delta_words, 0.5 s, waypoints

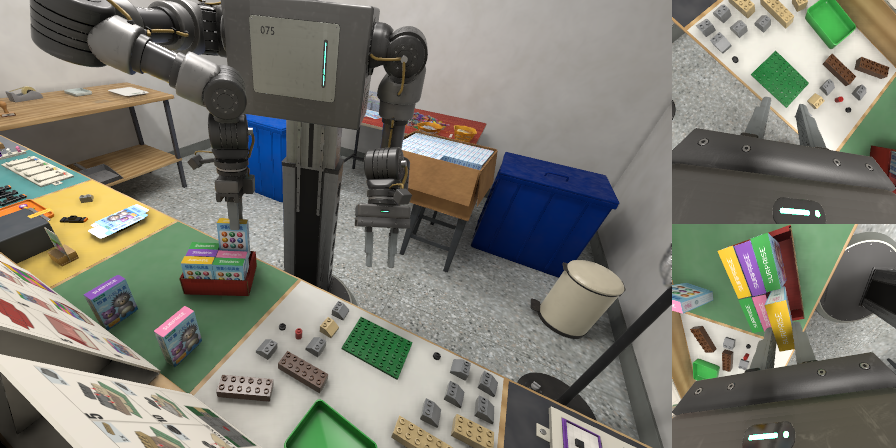R -200 427 600, 0 99 -12, -4 12 99, 24. L 131 433 496, 2 81 -59, -100 0 -4, 36. Base. Camera 592, 5 57 82, 100 -8 0

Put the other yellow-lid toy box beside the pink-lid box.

R down 56 away 1 tipnear 2 close 3 L right 0 B500500500
